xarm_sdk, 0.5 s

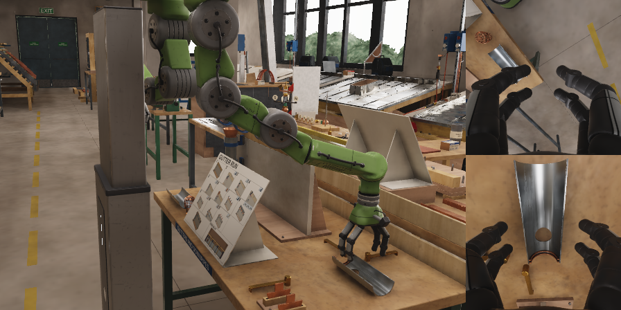R 520 -278 87, -1 0 -100, -100 3 1, 94, tips 18 -55 147, 18 55 146, -18 55 147, -18 -55 146. L 33 590 352, 0 0 -100, -82 57 0, 33, tips 19 24 146, 18 -25 147, -18 -24 147, -18 24 147. Base. Camera -300 -1245 647, 38 90 -22, 92 -38 2
right.set_servo_cartesian([519.9, -278.4, 87.4, 179.3, 0.2, -91.5])
right.set_gripper_position(636)
right.move_thumb(17.9, -55.3, 146.7)
right.move_index(18.4, 55.0, 146.3)
right.move_middle(-18.4, 54.6, 146.7)
right.move_ring(-18.4, -54.8, 146.5)
left.set_servo_cartesian([32.5, 589.6, 352.1, 179.9, -0.2, -125.0])
left.set_gripper_position(223)
left.move_thumb(18.7, 24.3, 146.4)
left.move_index(18.4, -24.8, 146.7)
left.move_middle(-18.4, -24.1, 146.6)
left.move_ring(-18.4, 24.0, 146.7)
base.move(0.0, 0.0, 0.0)

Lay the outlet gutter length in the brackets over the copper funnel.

right.set_servo_cartesian([519.4, -278.6, 78.9, 179.6, -0.1, -91.5])
right.set_gripper_position(640)
right.move_thumb(18.0, -55.9, 146.7)
right.move_index(18.4, 55.3, 146.3)
right.move_middle(-18.4, 55.4, 146.6)
right.move_ring(-18.4, -55.1, 146.5)
left.set_servo_cartesian([31.8, 590.0, 351.8, 179.9, -0.3, -125.0])
left.set_gripper_position(224)
left.move_thumb(18.9, 24.0, 146.1)
left.move_index(18.4, -25.6, 146.7)
left.move_middle(-18.4, -23.3, 146.0)
left.move_ring(-18.4, 23.7, 146.7)
